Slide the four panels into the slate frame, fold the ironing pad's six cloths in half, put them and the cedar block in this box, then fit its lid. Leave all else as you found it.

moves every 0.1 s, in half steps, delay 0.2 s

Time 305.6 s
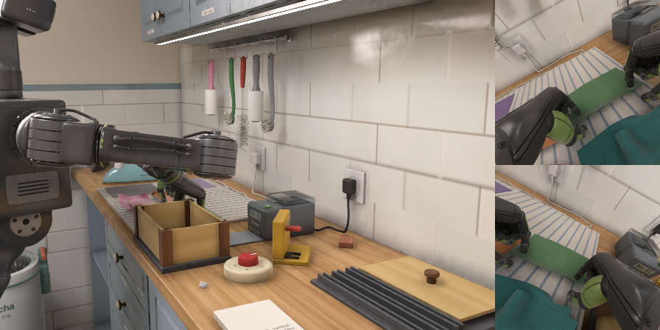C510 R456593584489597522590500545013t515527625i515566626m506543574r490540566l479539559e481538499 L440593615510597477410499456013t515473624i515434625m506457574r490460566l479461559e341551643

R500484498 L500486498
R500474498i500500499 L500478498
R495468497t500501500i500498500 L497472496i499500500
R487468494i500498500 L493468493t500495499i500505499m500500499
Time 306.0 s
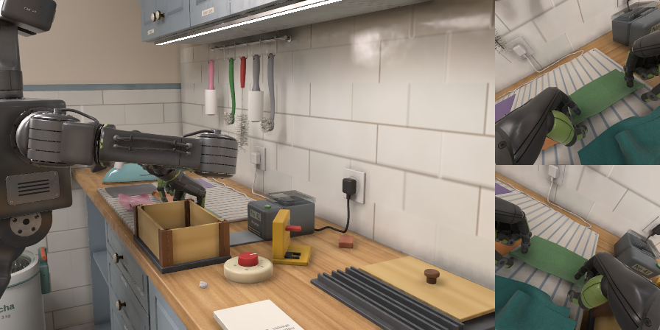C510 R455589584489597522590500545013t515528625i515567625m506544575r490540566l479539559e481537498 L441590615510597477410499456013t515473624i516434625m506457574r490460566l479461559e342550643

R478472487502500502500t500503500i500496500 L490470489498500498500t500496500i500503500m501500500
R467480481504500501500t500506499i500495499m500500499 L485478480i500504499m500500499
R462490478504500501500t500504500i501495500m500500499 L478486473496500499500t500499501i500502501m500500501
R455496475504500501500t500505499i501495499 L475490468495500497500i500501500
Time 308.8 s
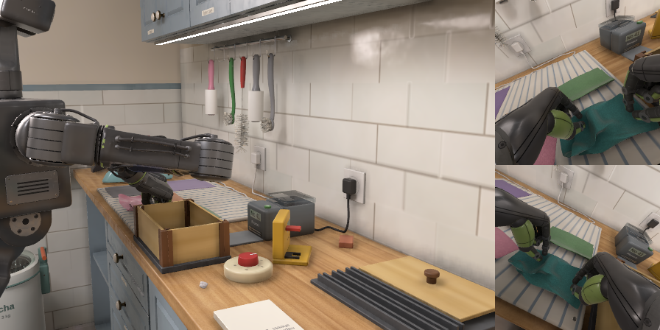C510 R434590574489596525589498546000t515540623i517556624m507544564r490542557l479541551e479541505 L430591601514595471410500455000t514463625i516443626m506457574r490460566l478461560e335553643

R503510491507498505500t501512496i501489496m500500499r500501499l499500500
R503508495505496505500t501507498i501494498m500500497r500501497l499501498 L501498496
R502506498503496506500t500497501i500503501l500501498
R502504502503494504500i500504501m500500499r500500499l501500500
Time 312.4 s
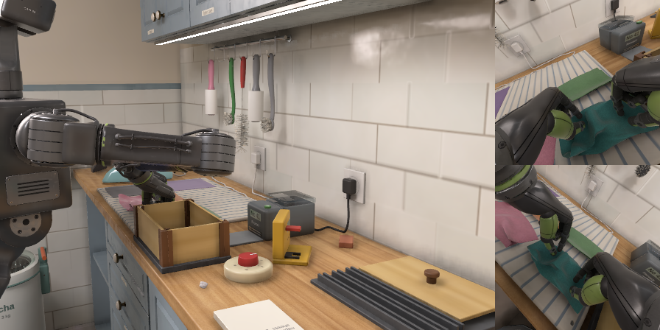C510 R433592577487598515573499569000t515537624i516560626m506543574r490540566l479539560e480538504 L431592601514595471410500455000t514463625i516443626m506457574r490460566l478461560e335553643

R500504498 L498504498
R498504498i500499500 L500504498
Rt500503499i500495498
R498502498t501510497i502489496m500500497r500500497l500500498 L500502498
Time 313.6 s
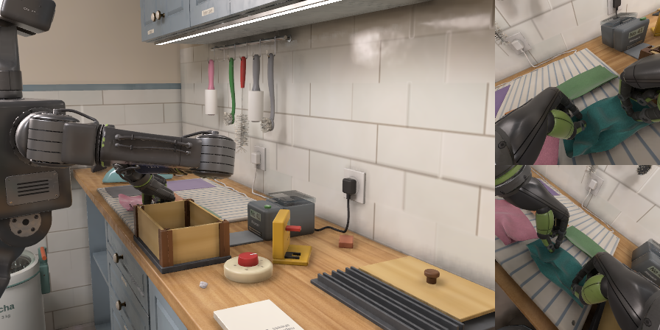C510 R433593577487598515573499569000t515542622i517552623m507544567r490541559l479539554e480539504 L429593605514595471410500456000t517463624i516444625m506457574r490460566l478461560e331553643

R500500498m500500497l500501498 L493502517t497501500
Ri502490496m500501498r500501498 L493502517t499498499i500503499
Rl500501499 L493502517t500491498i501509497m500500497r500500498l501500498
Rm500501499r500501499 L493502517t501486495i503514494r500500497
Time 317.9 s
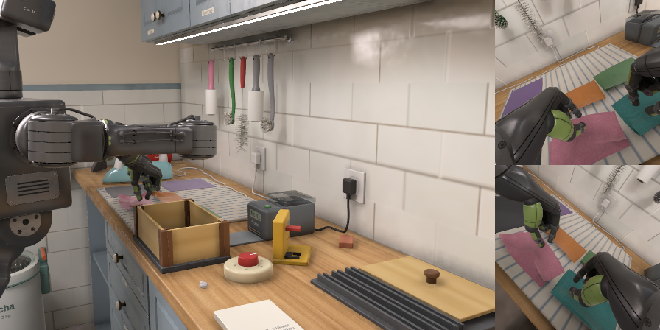C510 R418583606487598514572500569002t515535624i516559626m507544574r490540566l479539560e467533534 L411583637513595473411499455003t515466625i516440626m506457575r490460566l479460560e306540642

R471506549 L470506541
R478518538 L479520532
R487530520 L488532516
R497536505 L496536503
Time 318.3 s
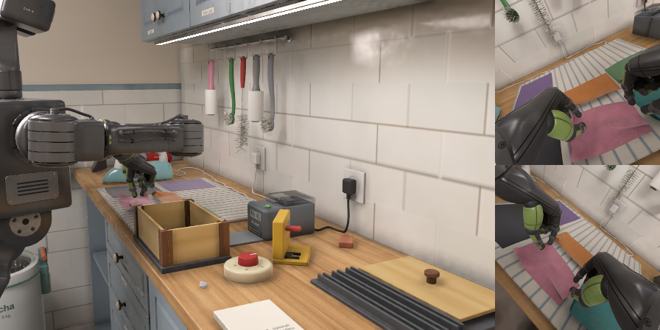C510 R412585617487598514572500569002t515535624i516559626m507544574r490540566l479539560e459534543 L404585647513595473411499455003t515466625i516440626m506457575r490460566l479460560e300538640

R502534498 L499532496
R501524496 L499522496
R500512498500500500500 L500510498
L500502498502502500500
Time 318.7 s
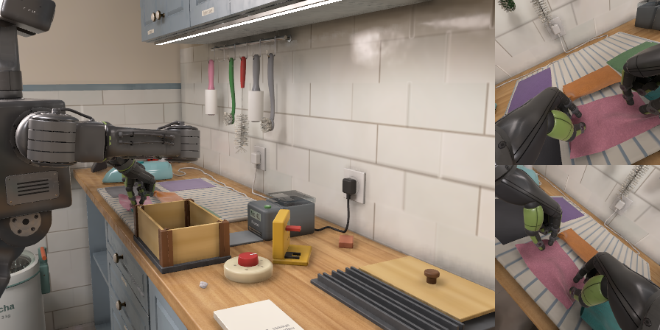C510 R412592618487598514572500569002t515535624i516559626m507544574r490540566l479539560e458537543 L404592648513595473411499455003t515466625i516440626m506457575r490460566l479460560e300540640

hold
R499498496
hold
hold
L500496498
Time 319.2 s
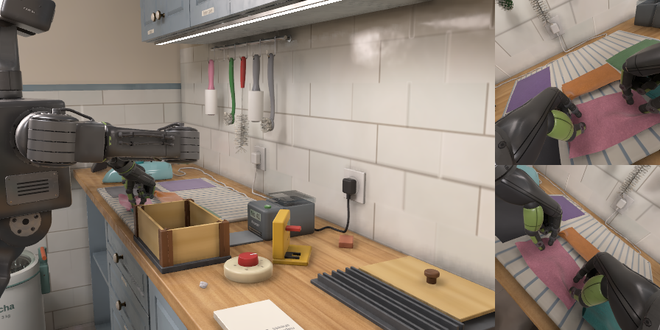C510 R412593619487598514572500569002t515535624i516559626m507544574r490540566l479539560e457538543 L404592648513596474410500456003t515466625i516440626m506457575r490460566l479460560e300540640

R501498496
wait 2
L500498498
R500500498 L500500498
R500502498 L500502498
R499504496 L499504496
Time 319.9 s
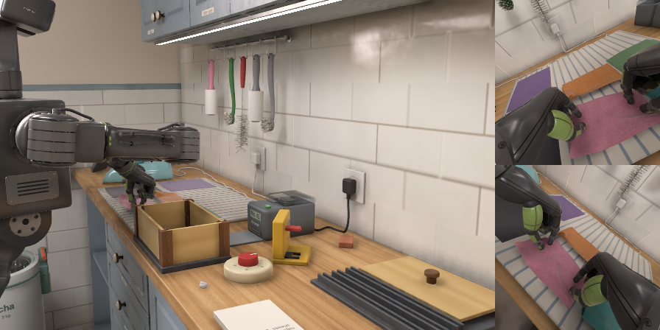C510 R412593618487598514572500569002t515535624i516559626m507544574r490540566l479539560e458538543 L404593648513596474410500456003t515466625i516440626m506457575r490460566l479460560e300540640

R499504496 L499504496
Rt500499500
L500504498
R499502496 L495504495t501500500
Rt500499501 L489502494
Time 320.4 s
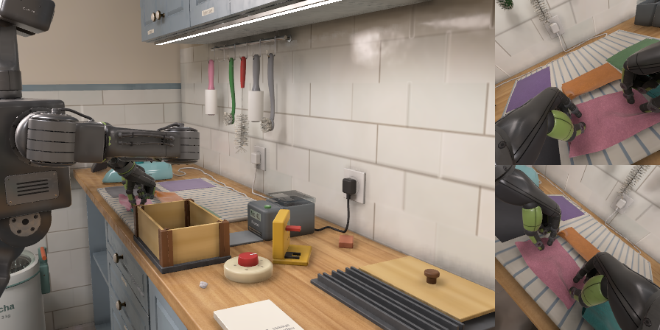C510 R412593618487598514572500569002t515534624i516559625m507544574r490540566l479539560e458538543 L404593648513596474410500456002t515466625i516440626m506457575r490460566l479460560e300541640

Ri500501500 L487502492t500501500
L484502490
R499500496 L482502491t499503500
L482502491i500501499
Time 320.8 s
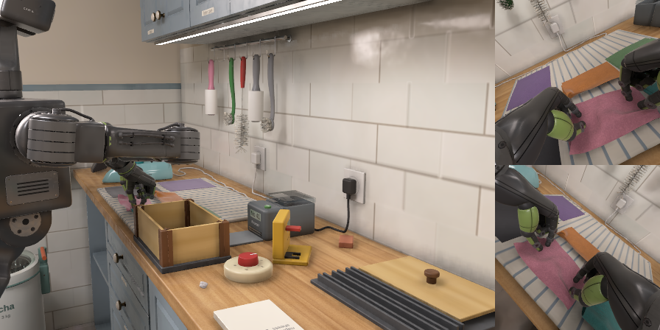C510 R412593618487598514572500569002t515535625i516559625m507544574r490540566l479539560e458538543 L401593647513596474410500456001t516464624i515440626m506457575r490460566l479460560e298540639

L483502493t499503501
Rt500498500 L483502493i500502500
R499502496 L483502493t499500500i501503499
L482502491t500493498i502510497m500500497r500500498l500500498
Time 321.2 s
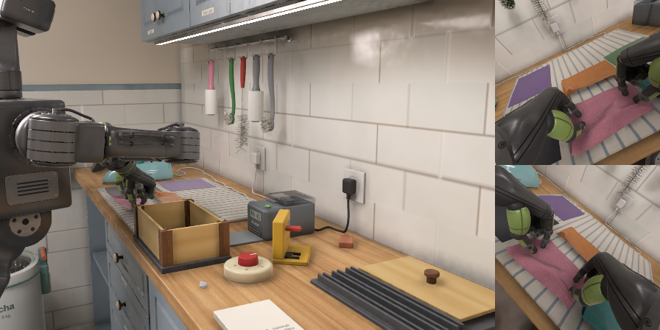C510 R412593618486598514572500569002t515535625i516560625m507544574r490540566l479539560e458538543 L398593646513596474410500456001t516464624i516440625m506457575r490460566l479460560e295538638

L487502492t500490497i502512496r500500497
Lm500500497r500500497l501500497
Lt500496498i501505498m500500497r500500497
Lt500498499i500503499m500500497r500500497l501499498
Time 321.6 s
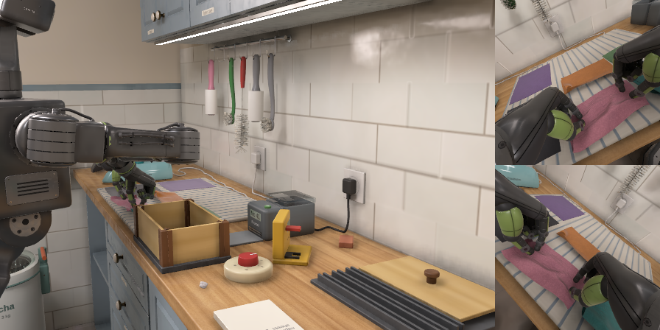C510 R412593618487598514572500569002t515535624i516559625m507544574r490540566l479539560e458538543 L396593645513596474410500456000t516460623i517445624m507457572r490460563l479460557e293537637

R500498498i499501501 Lt499500500i500502500m500500497r500500497l500500498
Lm500500497r500499498l500500498
Rt500498501 Ll500499498
Lt500498500m500499498
R500498498
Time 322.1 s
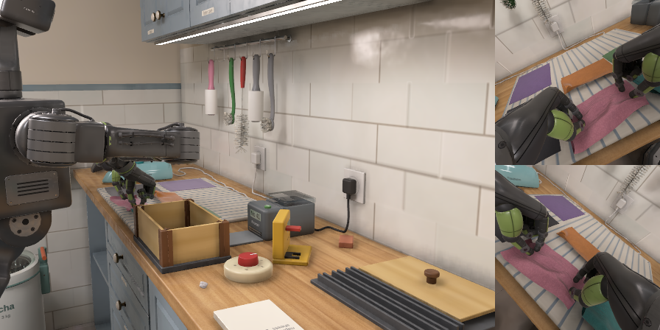C510 R412593618487598514572500569003t515534625i516559626m507544574r490540566l479539560e458538543 L396593645513596474410500456000t516461623i517445625m507456566r490459559l479459553e293537637

Li500503499r500499500
Ri499502500
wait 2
Rt500495499i499505499 Lm500501501l501500501
Ri499506499 Lt499503500i500498500m500501503r500500502l500500502
Rt501495499i499506499 Lt499507501i499493501m500500504r500502504l500500503
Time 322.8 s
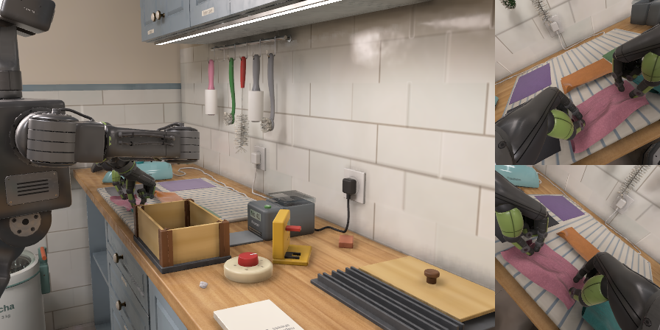C510 R412593619487598514572500569006t515532624i515562625m507544574r490540566l479539560e457538543 L396593645513596474410500456000t516461623i516445624m507456567r490458559l479459554e293537637

Ri500501500 Lt499509501i499492501m500500504r500501503l500502505
Rt500503500i500497500 Lt499509501i499492501m499499504
Rt500511498i501490498m500500498r500500498l500501498 Lt499509501m500500502r500500502l500501503
Rt501517496i502485496m500500497r500500497l501500497 Lt498508501i499496500m500500502
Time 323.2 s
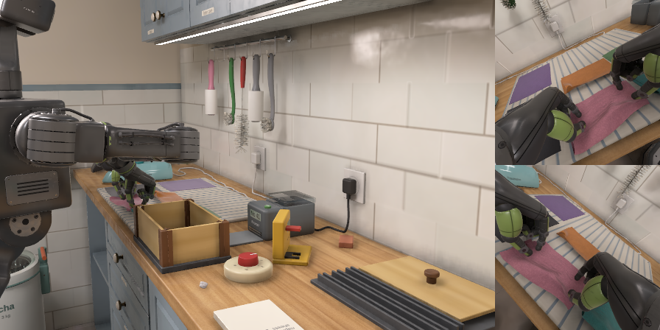C510 R412593619487598514572500569010t516529624i515564625m507544574r490540566l479539560e457538543 L396593645513596474410500456003t516466623i516438625m506456571r490459563l479461558e293537637

Rt501515496i502487496m500500497l501500497 Lr500500502
Rt499491503i498508503m500500502r500500502l500500502 Lt498507502i499496501r500500502
Ri498510503m500500502r500500502l500500502 Lt499500501i500501500
Rt499490502m500500502r500500502 Lt500493498i501508498m500501498r500500498l500500498
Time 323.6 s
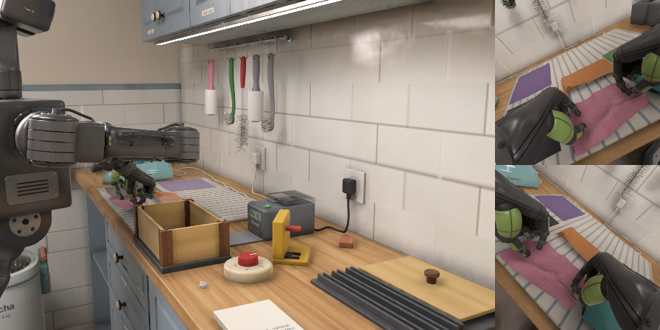C510 R412593619487598514572500569000t516540622i517555623m507544571r491540564l479539557e457538543 L396593645513596474410500456007t516469624i515437625m506456573r490460565l479461560e293537637

Rm500500501l500500501 Lt501486496i503515496m500500497l501500497
Rt500498500i500502500 Lt500490497i501509497m500500497r500500497
Lt500497499i500502499m500500497r500500497l501499497
Ri500502501 L500498498t499500501i499499501m500500497
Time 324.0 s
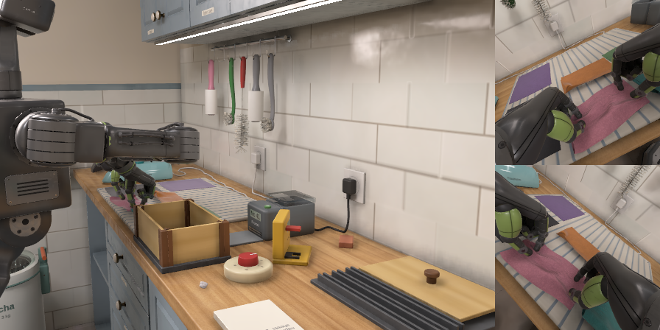C510 R412593619487598514572500569007t515531624i515562625m507544574r491540566l479539559e457538543 L396594645513596474410500456000t516462622i516445623m507456570r491460563l479461557e293537637

R499492496t500498501 L500490498t499502501i499498501m500500497r500500497l500500498
R499484496 L500480498i499498501r499499498l500500498
R501472496t500499500 L502464498r499499499l500500499
R504458497 L502450500m500500501r500499501l500500501
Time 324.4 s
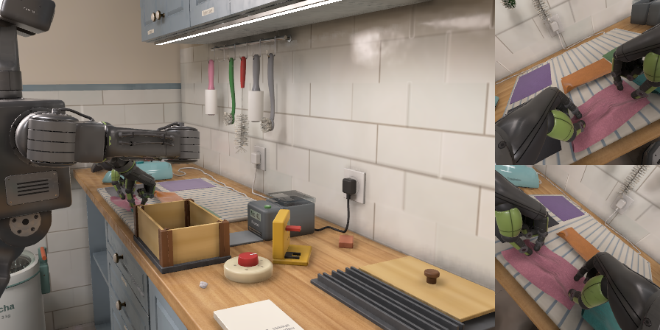C510 R412591618487598514572500569010t515529625i515564626m507544574r491540566l479539560e458537543 L396591646513596474410500456000t515464623i516443624m507456567r490459560l479460554e293537637

R515454496500502500500 L514452512504500499500t500502501i500498501m500500502r500500502
R529458493500504500500t500499500i499501500 L531464529506498497500t500503501i500497501r500500503l501501502
R547472492502506500500 L543478544508498497500t500504501i500497501m499499504r500499503l501502503
R562484492502508502500t500498500i500502499 L551488553511500494500t500502500r500499503
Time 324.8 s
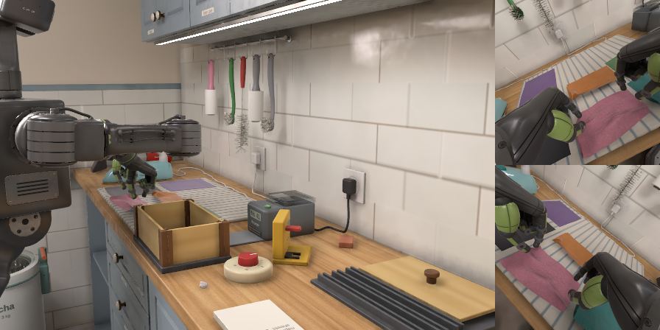C510 R416582618487598514574500568010t515529624i515565626m507544574r491540566l479539560e460532542 L400582650514596476411502455003t515466624i516440625m507456569r490459562l479461556e295536638

R568490493502510502500t500498500i500502499 L555492556513500494500t500501500m500500502r500500502l500500502
R569490491502510502500t500498500 L554494556513498494500t500499500i500501500m500501503r500502502l500499502
R569492489502508500500t500497500i500503500 L552494557513498494500m500500501r500501501
R567492489502508500500t500497500i500504500 L552492557513498494500t500498500i500502500m500501502r500501501
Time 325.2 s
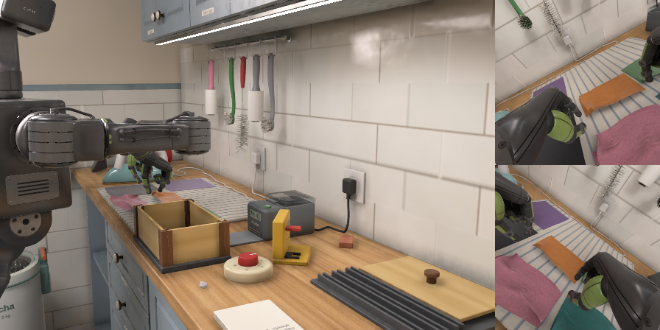C510 R429580617487598517578500563013t515527624i515566625m507544574r491540566l479539560e466530534 L411582662517597484411509456005t515467624i516439626m506456573r490459565l479461559e306541642

R569492491502510500500 L554492556513498494500t500496499i500505499m500501500e554508512
R569492491502510502500t501497500i500503500 L554494556513498494500t500498500i500502500m500500501
R569492491500510502500 L554494556513498494500t500497499i500504499
R569490491500510500500t500497500i500503500 L554492556513498494500t500500501i500499500
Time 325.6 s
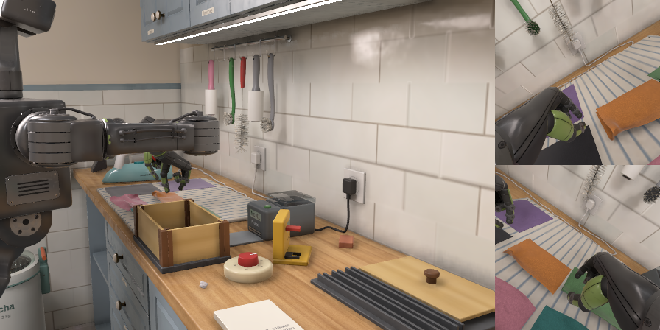C510 R445579615488597519582499557018t515524624i515570625m507544574r491540566l479539560e472530527 L423581675522597492412516456000t515464624i516443625m506457574r490460566l479461560e318543645

R569490489502510500500 L554492556513498494500t500498500i500503499
R569492489502510500500t500497500i500503500 L554494556513498492500t500500501i500499501
R569492491502508502500 L551508551511498494500t500497499i500503499m500500499
R567490491502508502500t500497500i500502500 L545522543508498497500t500501500i500499500m500501500
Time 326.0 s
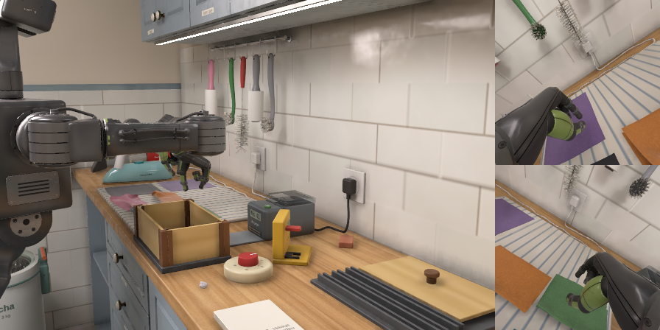C510 R462577614489597520586500551024t515520624i515574625m507544574r491540566l479539560e475529520 L436580690527596502413525457000t515463624i516444625m506456574r490460566l479461560e332545645

R561492490502508500500 L535534531506500497500
R551492492502508500500t500498500i500502500 L525540520
R540494494502506500500 L516536510
R526494496502504500500 L507526503
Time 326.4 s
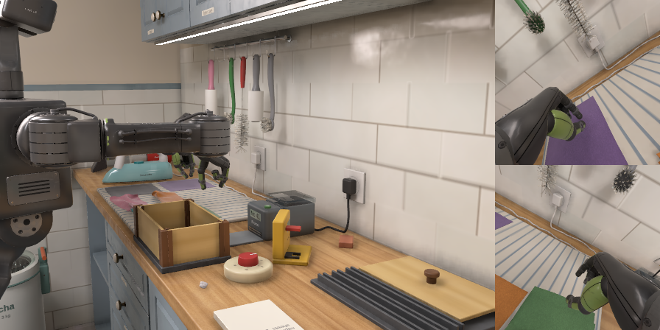C510 R474576613489597522589500546027t515518624i515576625m507544574r491540566l479539560e477529516 L443587697528596504414527457000t515463624i516444625m506457575r490460566l479461560e345548643

R514496496 L502514500
hold
R499498496
hold
